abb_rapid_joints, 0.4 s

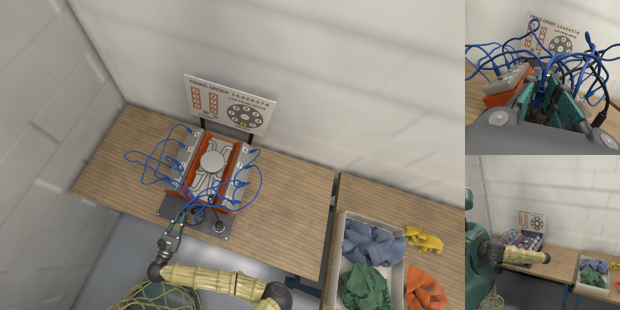R joints 57 32 72 127 -43 101 99, 600 2 235, 100 4 2, 4 -100 -1, 15. Torso joints 823. Base. Camera 509 -210 1303, 40 9 -91, 35 -93 6
MoveAbsJ [57.2,32.3,71.8,126.8,-43.5,100.8,99.4], vmax, fine, tool0;
g_MoveTo 15.3;
Set_torso [822.9];
Set_base [0.0,0.0,0.0];

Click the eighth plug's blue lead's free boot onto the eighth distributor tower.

MoveAbsJ [56.7,32.2,71.3,125.9,-44.1,100.5,100.1], vmax, fine, tool0;
g_MoveTo 0.3;
Set_base [-0.1,0.0,0.0];
